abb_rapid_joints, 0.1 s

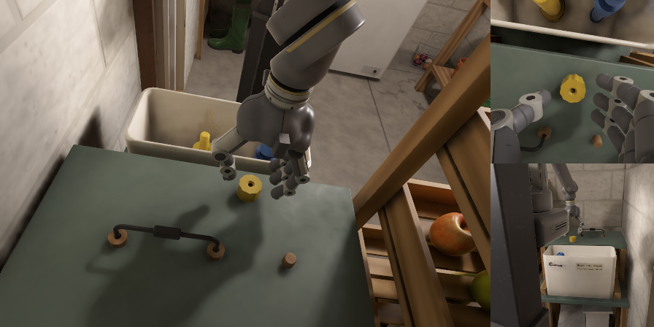R joints -27 49 -20 95 9 46 -126, 634 116 963, 1 -4 -100, -37 93 -4, 61, tips 0 -43 175, 30 41 178, 0 41 178, -30 41 178. Torso joints 907. Camera 980 145 1392, -64 -9 -76, -34 92 17
MoveAbsJ [-27.4,49.4,-20.2,94.8,8.7,45.6,-126.0], vmax, fine, tool0;
g_MoveTo 60.8;
Set_thumb [0.0,-43.1,175.5];
Set_index [30.3,41.1,178.1];
Set_middle [0.0,41.0,177.9];
Set_ring [-30.3,41.0,178.1];
Set_torso [907.4];

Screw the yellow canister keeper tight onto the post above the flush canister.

MoveAbsJ [-27.1,50.4,-19.8,94.4,9.1,44.8,-125.8], vmax, fine, tool0;
g_MoveTo 60.7;
Set_thumb [0.0,-43.3,175.4];
Set_index [30.3,41.8,178.1];
Set_middle [0.0,40.4,177.8];
Set_ring [-30.3,41.1,178.7];
